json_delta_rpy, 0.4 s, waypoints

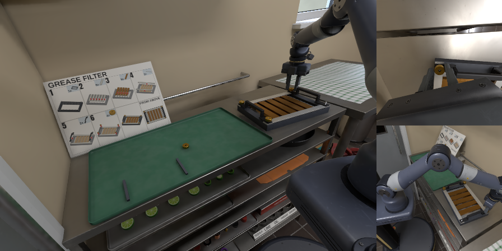R 644 -187 56, -1 0 -100, -86 -50 1, 29. Base. Camera -127 449 417, 85 -9 -52, -17 -98 -10

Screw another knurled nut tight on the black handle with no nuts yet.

{"arm": {"position": {"x": -0.2, "y": -0.3, "z": -0.4}, "rotation": {"roll": 0.4, "pitch": -0.2, "yaw": 51.3}}, "base": {"forward": 0.0, "left": -0.1, "turn_left": 0.0}}
